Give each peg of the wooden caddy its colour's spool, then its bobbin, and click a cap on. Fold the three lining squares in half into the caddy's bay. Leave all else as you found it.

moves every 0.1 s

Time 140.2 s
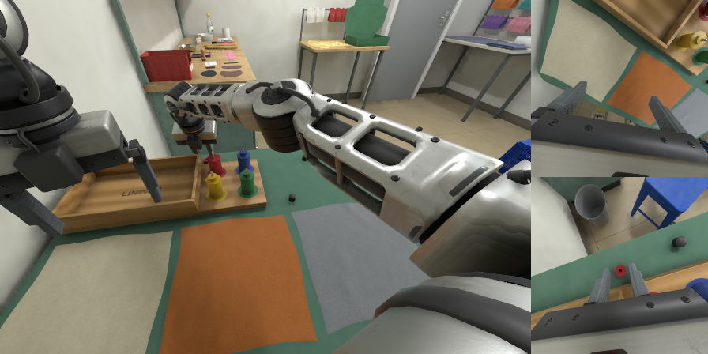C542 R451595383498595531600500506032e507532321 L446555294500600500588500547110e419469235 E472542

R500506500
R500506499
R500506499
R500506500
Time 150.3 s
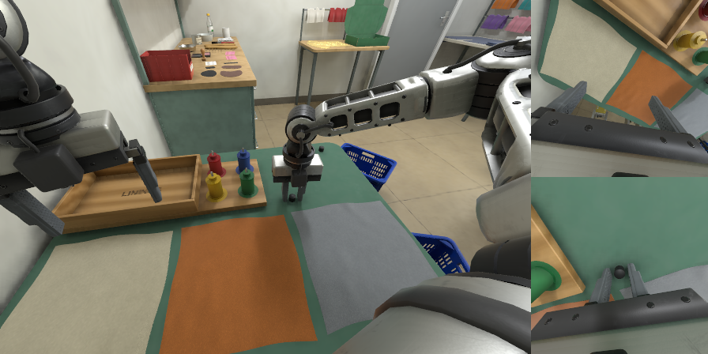C542 R518600341500600500600500507029e583520324 L446555294500600500588500547110e419469235 E472542

hold
hold
hold
hold
hold
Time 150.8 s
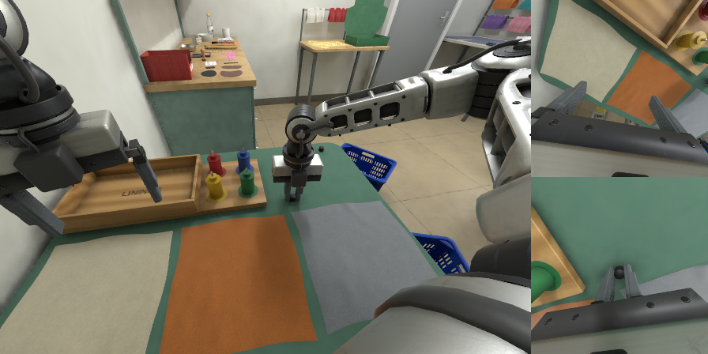C542 R518600341500600500600500507017e583520324 L446555294500600500588500547110e419469235 E472542

R500494500
R500486500
R500476500
R500468500
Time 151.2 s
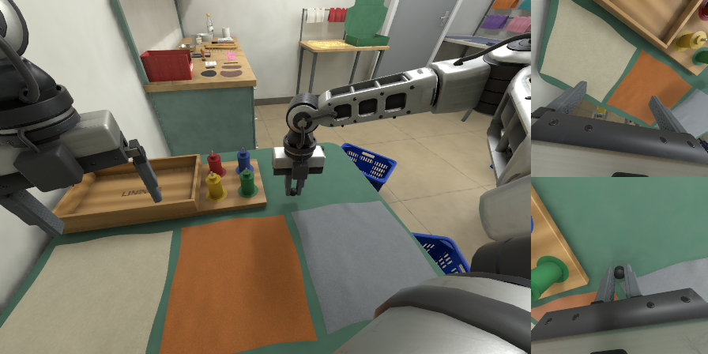C542 R518593342500600500600500507017e584519323 L446555294500600500588500547110e419469235 E472542

R500461500e505485494
R499458500
R495459500
R488462500
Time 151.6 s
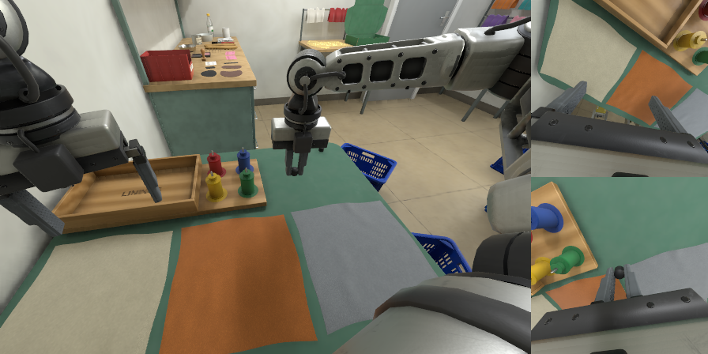C542 R516575342500600500600500507017e585513321 L446555294500600500588500547110e419469235 E472542

R477470500
R467480501
R461490501
R458497501e460488511
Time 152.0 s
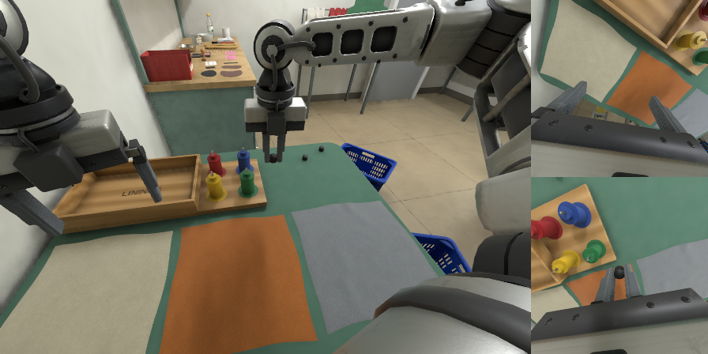C542 R502567342500600500600500507017e574507324 L446555294500600500588500547110e419469235 E472542

R456500500
R456501500
R456501501
R456500501
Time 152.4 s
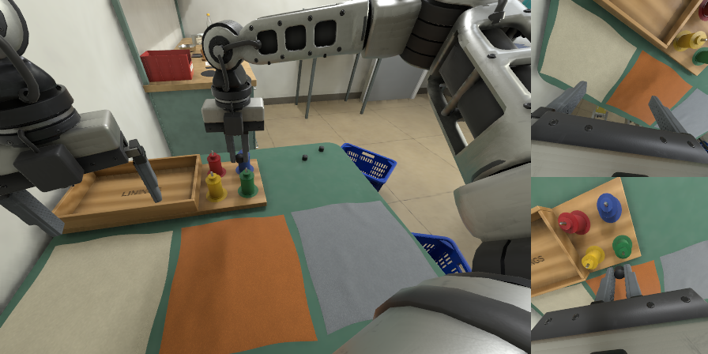C542 R483568342501600500600499507017e555504328 L446555294500600500588500547110e419469235 E472542

R457500500
R460503500
R472510501
R485516501
